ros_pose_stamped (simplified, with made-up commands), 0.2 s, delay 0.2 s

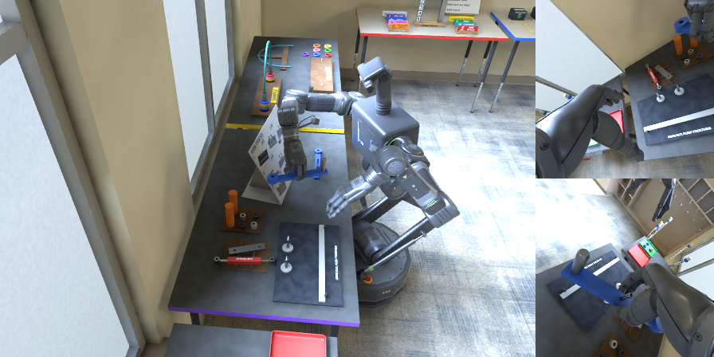R 500 173 307, -1 0 -100, 8 100 0, 22, tips 15 26 124, 23 63 126, 5 63 125, -10 43 56, -22 42 51. L 452 460 372, 0 0 -100, -98 21 0, 96, tips 15 12 123, 21 -106 124, 4 -106 125, -13 -107 122, -28 -104 102. Base. Camera 1021 1319 1313, -25 -73 -63, -95 33 0
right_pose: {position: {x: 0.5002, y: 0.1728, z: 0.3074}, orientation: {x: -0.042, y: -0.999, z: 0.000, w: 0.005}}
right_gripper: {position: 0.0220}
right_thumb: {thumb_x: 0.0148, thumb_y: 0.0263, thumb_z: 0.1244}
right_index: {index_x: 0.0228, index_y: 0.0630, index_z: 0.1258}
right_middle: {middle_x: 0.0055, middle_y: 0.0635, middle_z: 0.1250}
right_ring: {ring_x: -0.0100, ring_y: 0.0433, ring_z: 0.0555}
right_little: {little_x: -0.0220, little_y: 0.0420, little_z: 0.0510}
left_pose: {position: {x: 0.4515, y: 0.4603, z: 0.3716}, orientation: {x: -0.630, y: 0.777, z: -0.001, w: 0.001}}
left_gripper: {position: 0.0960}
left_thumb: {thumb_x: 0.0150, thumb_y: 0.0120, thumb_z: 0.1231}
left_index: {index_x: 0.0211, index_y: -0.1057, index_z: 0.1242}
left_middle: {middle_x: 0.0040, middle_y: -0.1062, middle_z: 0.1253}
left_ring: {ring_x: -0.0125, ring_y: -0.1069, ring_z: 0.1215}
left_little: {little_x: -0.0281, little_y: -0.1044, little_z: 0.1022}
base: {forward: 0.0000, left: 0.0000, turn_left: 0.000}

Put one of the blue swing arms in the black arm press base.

right_pose: {position: {x: 0.4736, y: 0.2452, z: 0.2486}, orientation: {x: 0.042, y: -0.999, z: -0.003, w: 0.004}}
right_gripper: {position: 0.0070}
right_thumb: {thumb_x: 0.0183, thumb_y: 0.0575, thumb_z: 0.1125}
right_index: {index_x: 0.0207, index_y: 0.0452, index_z: 0.1190}
right_middle: {middle_x: 0.0053, middle_y: 0.0508, middle_z: 0.1194}
right_ring: {ring_x: -0.0103, ring_y: 0.0427, ring_z: 0.0556}
right_little: {little_x: -0.0213, little_y: 0.0412, little_z: 0.0507}
left_pose: {position: {x: 0.4509, y: 0.4601, z: 0.3717}, orientation: {x: -0.630, y: 0.777, z: -0.001, w: 0.001}}
base: {forward: 0.0001, left: 0.0000, turn_left: 0.000}
